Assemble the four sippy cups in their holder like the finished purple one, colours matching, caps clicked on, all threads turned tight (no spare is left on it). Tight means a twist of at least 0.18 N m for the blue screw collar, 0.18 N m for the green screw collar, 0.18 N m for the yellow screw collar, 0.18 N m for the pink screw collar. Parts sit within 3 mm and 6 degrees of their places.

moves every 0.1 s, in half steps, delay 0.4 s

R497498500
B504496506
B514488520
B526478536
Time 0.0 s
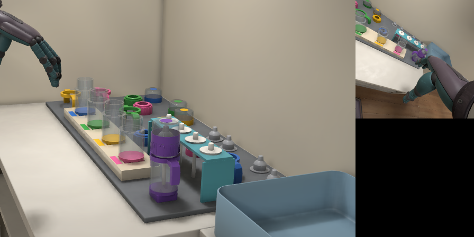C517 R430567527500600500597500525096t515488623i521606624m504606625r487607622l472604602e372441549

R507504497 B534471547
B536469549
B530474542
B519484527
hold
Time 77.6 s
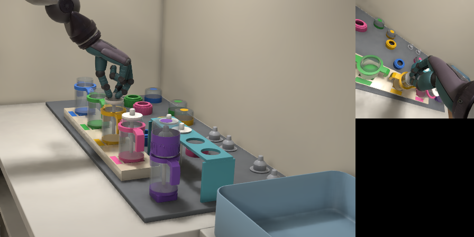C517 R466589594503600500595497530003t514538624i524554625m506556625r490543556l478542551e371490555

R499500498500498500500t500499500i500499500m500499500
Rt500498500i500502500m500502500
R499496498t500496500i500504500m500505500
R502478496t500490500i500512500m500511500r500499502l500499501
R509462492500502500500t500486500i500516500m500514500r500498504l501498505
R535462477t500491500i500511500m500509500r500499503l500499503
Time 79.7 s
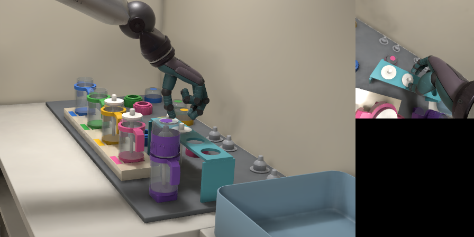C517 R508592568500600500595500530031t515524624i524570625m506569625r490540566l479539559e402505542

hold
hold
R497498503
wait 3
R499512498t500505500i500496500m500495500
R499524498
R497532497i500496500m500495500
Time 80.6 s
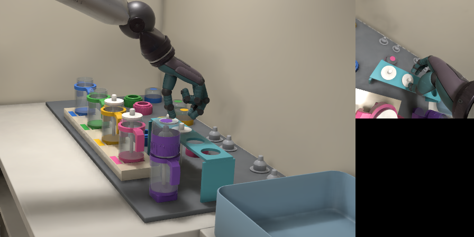C517 R507592568500600500595500530031t515524624i524570625m506569625r490540566l479539559e402505542

R497526500t500504500i500496500m500495500
R497516500t500504500i500496500m500495500
Ri500496500m500495500
Rt500504500i500495500m500495500
R499500498t500504500i500495500m500495500
Rt500504500i500495500m500495500
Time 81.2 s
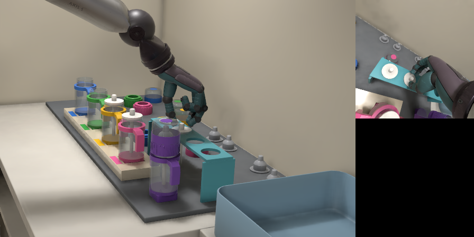C517 R508597568500600500595500530021t515529624i524565625m506564625r490540566l479539559e404506542

Rt500504500i500495500m500495500
Rt500499500i500495500m500494500
R497494500t500499500i500495500m500500499
R497474500t500503499i499499500m500498499
R497448500t501509498i499499499m500498498r500500499l500500499
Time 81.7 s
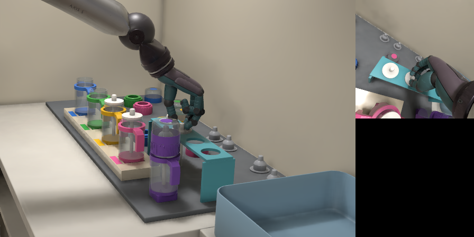C517 R507598568500600500595500530008t515534624i524558625m506556626r490540566l479539559e405506542

R499416498t501514496i499498498m500495498r500500497l501500497
R497396503t501510497
R487394513r500500497
R470406529500498500500i499495499r500500497l500500498
R444428552l500500498
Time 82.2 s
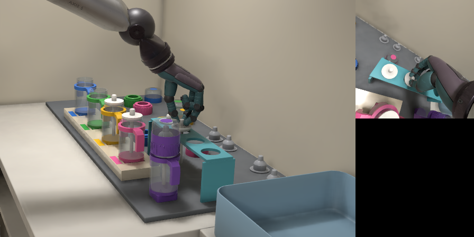C517 R507594568500600500595500530005t515534625i524555626m506554626r490540566l479539559e403505542

R427448572500496500500t500508498r500500497l500500498
R412464586i499496498r500500497l501501498
R409474588498496501500
R406480591500496503500r500501498l500501498
R406482591501496502500t500510497
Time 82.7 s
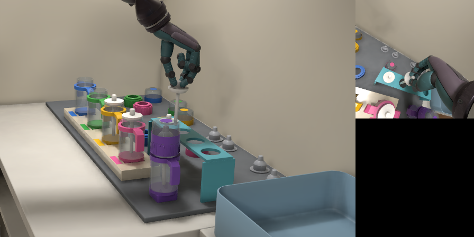C517 R503573573501600500595499531004t516536624i524555626m506554626r490540561l479539555e393499545

R406482591501496502500t500508498r499501498l500501498
R408482589500496500500t500509497l500501499
R409484591500496500500t500510497i499495499m499494498r499501499l500501499
R409484591500496500500t500509497m499495498
R414488584500496500500t500508498i499496499r500502499
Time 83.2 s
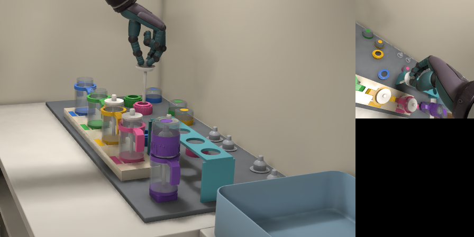C517 R483567593500600500594500534004t515536624i524555625m506554626r491541558l479540553e378492552

R421494574500496500500
R441506555t500510497i498495498
R460514537501498502500t500508497i499496498m500496498
R479512519
hold
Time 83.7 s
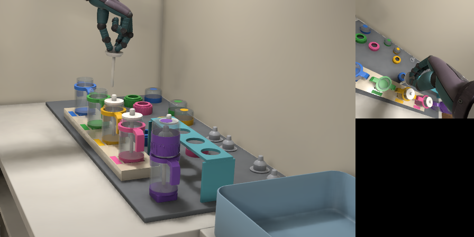C517 R463564614500600500593500537003t515536624i524555626m506553626r490542556l478541551e365489555

Rt500508498
hold
hold
hold
hold
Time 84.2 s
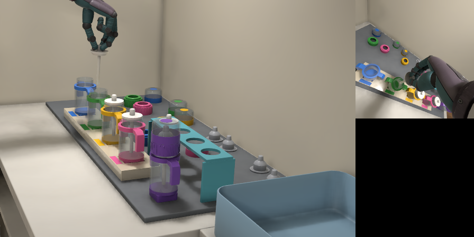C517 R454566622500600500593500538003t515536624i524555625m506553626r490543556l478542551e363489556

R499498496
hold
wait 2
R499502496507500502500
R498504494514500502500
R498504491518500503500
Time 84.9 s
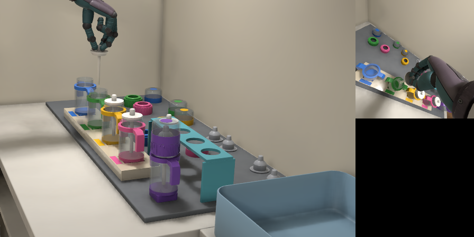C517 R454566622500600500593500538003t515536624i524555625m506553626r490543556l478542551e363489556

R497506493515500503500
R498526494510500502500
R497550497
R500568497
R499570498
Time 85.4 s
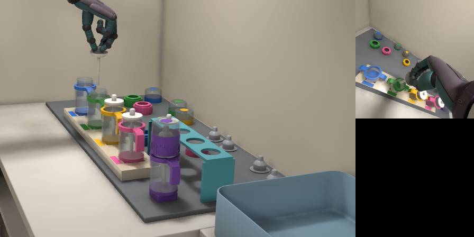C517 R454567622498600508593499538003t515536624i524555625m506553626r490543556l478542551e362489555

R499566498
R497560497
R499550496
R499540498
R499530498
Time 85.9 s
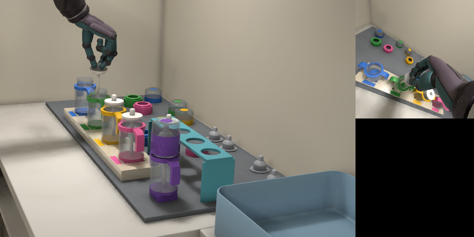C517 R454579621497599511593498538003t515536624i524555625m506553626r490543556l478542551e366489556

R499520498
R497510497
hold
Rt499509497
Ri498495498
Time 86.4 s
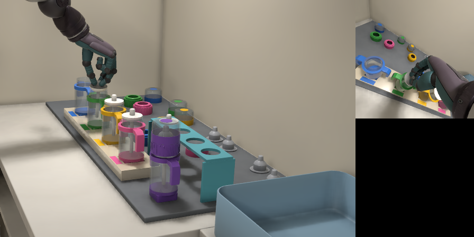C517 R454589621497599511593498538003t515536624i524555625m506553626r490543556l478542551e371490558

R499500498t499511496
Rt499509497
Rt500503499i500498499m500499499
R499500498502498499500t500499500i501501500m500501500
Rt500497500i501503500m500503500
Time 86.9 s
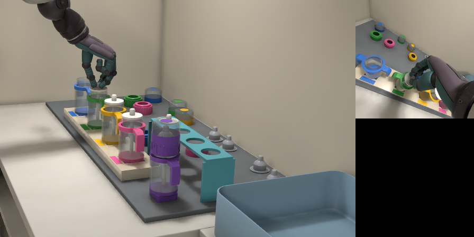C517 R454590621498599511593498538003t515536624i524555625m506553625r490543556l478542551e371491558

R500496497t500495500i500505500m500505500
R502478496500500500500t500486500i500514500m500517500r500498503l500499502
R508460491498502501500t500490500i499512500m500516500r500498506l500498505
R532462472t500494500i499508500m500510500r500499505l500499504
R558476451497502500500r500499503
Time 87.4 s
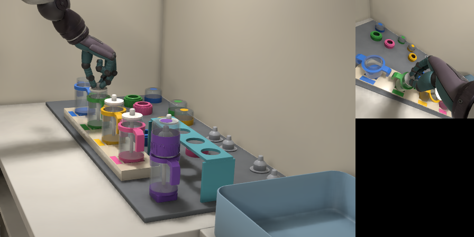C517 R454590621498599511592498539007t515534624i525557625m506555625r490543556l478542551e371491558

R581496432494500499500m501499500r500500502l500500502e547510478
R594508422493500498500r500500502
R599514416493500498500r500500502
R600516414493500498500r500500502l501500502
R600518414493500498500r500500502
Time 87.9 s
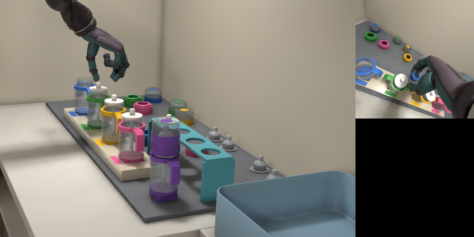C517 R461584616498600509593499538031t515524624i524569625m506570625r490541561l478540556e371490556

R600518417493500498500r500500502
R594518422493500498500l500500501
R583516431
R563516444496500498500l500499501
R544514459
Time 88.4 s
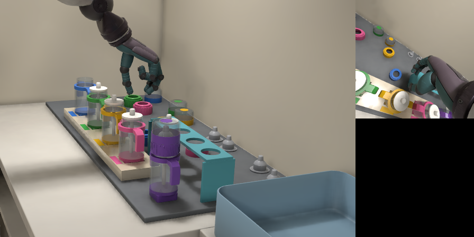C517 R483588597499600504593500538030t515524624i523569625m507569625r490541565l479540558e386495551

R524510478497500497500
hold
hold
hold
hold
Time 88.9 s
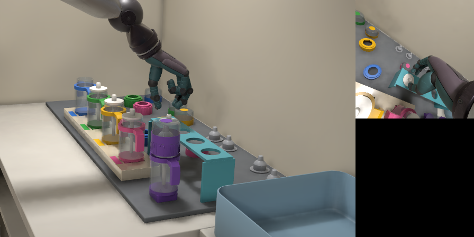C517 R499592584499600501592500538030t515524624i523569625m507569625r490541566l478539560e399502545

hold
hold
R498498501
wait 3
R497512500t500505500i500496500m500495500
R497524500
R497532500t500505500i500496500m500495500
R497526500t500505500i500496500m500495500
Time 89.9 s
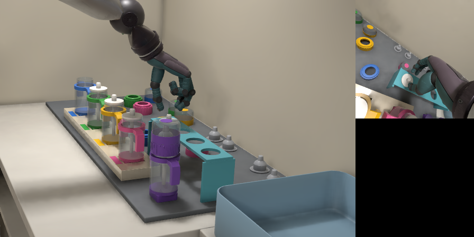C517 R500592584500600500593500538030t515524624i523569625m507569625r490541566l478539560e400503545

R497516500500500500500t500504500i500496500m500495500
Rt500504500i500496500m500495500
Rt500504500i500496500m500495500
Rt500504500i500496500m500495500
Rt500504500i500496500m500495500
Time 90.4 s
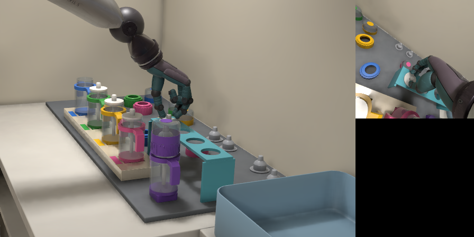C517 R500597584500600500593500538018t515531624i523564625m507562625r490541566l478539560e402504545

Rt500501500i500495500m500495500
Rt500499500i500495500m499500500
R499494498i500495500
R499474498i500495500m500501499
R499448498t500507498i500499499m500496498
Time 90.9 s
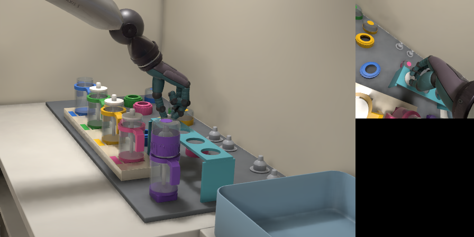C517 R500598584500600500593500538007t515535625i524558625m507556626r490541566l478539560e402504545

R497414500t501510497i499499498m500494498r500500498l501501498
R497390503t501509498i499501499m500496499r500500497
R486384514500498500500i499498499m500496499l501500497
R471392528500494500500t500508498m500495498r500500497l500500498
R449414554500492500500i499495499r500500497l500500498
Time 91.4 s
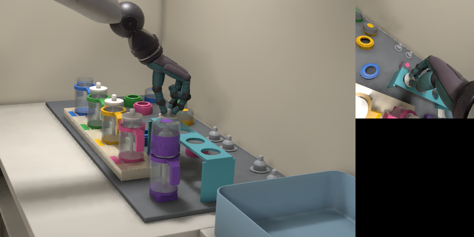C517 R500592584500600500593500538005t515534625i524553626m506555625r490541566l478539560e401503545

R430436576500490500500i499496499l500500498
R417458592500490500500r500500497l501501498
R413474596500490500500t500509497l501501498
R411484597501492502500m499494497r500501497l500501498
R411490597501492502500l500500498
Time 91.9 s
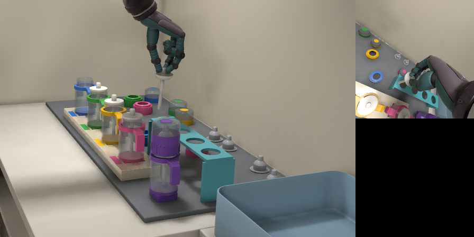C517 R494570590500600500591500541004t516536625i523554625m507555626r490541561l479540556e390497547

R411492597500490500500r500501498l500500498
R411492597500490500500l500501498
R411490597500490500500t499509497r499501499
R411492597501490502500i499496498r499501499e482494512
R411492597501490502500t499510497e487496513
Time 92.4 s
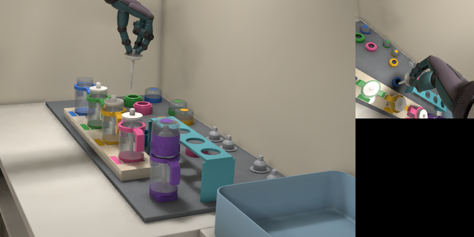C517 R475565613500600500588500547004t516536624i523554625m506555625r490541558l479541553e378492553

R411494594501490502500r500501499e491498515
R418498589500492500500e494500518
R426502580500492500500m500493497
R442510559500494500500t500511497
R462516538
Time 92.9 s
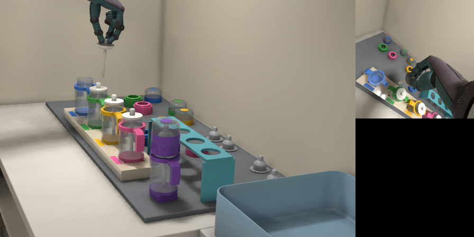C517 R455563635500600500584500554004t515536624i523554625m506555625r490542556l478542551e372490557

R479514519
hold
hold
R499498496
R499498496500498500500
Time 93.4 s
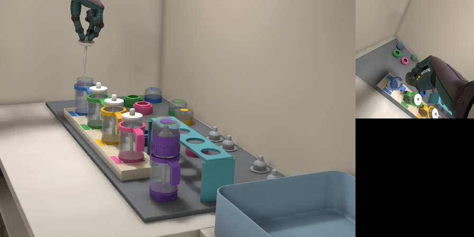C517 R441565650500600500581500558004t515536625i523554625m506555625r490543556l478542551e372491561

hold
hold
hold
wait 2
R499498496
R501498494
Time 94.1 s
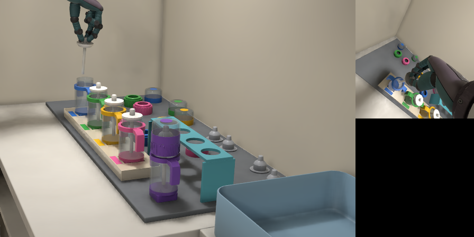C517 R441566651500600500581500559004t515536625i523554625m507555625r490543556l478542551e372491561

hold
R499498496
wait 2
R492512499494500489500
R487528500491500482500
R486552501491500482500t499511496m499492496
R492566499
R497574497
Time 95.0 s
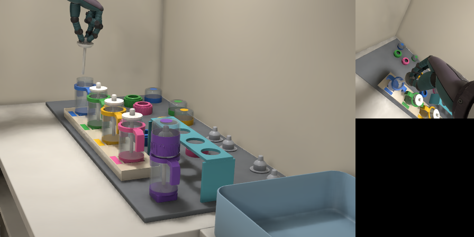C517 R441566650500600500581500559004t515536625i523554625m507555625r490543556l478542551e372491561

R500568497
R500558497
R497546497
R497536497
R497524497
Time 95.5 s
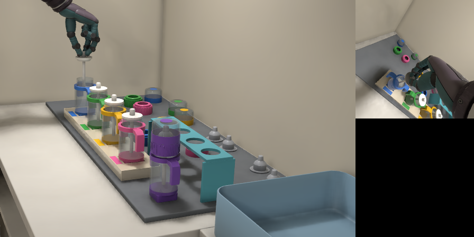C517 R440577651509599495581496559003t515536624i523554625m506554625r490543556l478542551e373491565

hold
R500504497
hold
hold
Rt500505498i500498499m500496498
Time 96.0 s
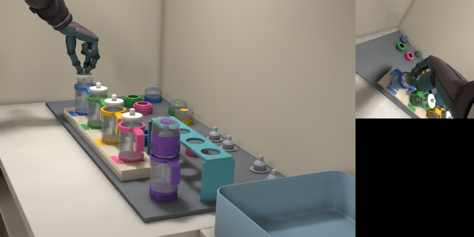C517 R440588651509599495581496559003t515536624i523554625m506554625r490543556l478542551e376493568

R497500497500498500500t501500500i500501500m500499500
Rt500498500i500502500m500502500
R499496496t500496500i500504500m500504500
R502480496501502502500t500489500i500511500m500513499r500499502l500499501
R512462493501506502500t500475500i500524500m500527499r500497503l501497503
